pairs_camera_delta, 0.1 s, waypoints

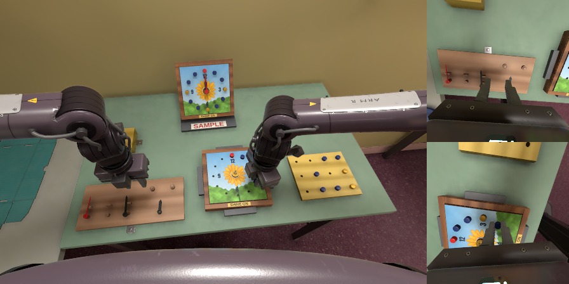R 134 119 648, 0 56 83, 31 79 -53, 13. L -216 115 581, 0 55 83, 99 -9 5, 32. Base. Head 0 56. Camera 658, 0 -56 -83

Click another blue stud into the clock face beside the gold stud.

R: position x=+0 y=+2 z=+3 rotation rx=+0.1 ry=-0.1 rz=+0.2 grip=-13 | L: position x=+0 y=+0 z=+1 | base forward=+0 left=+0 turn_left=+0.0
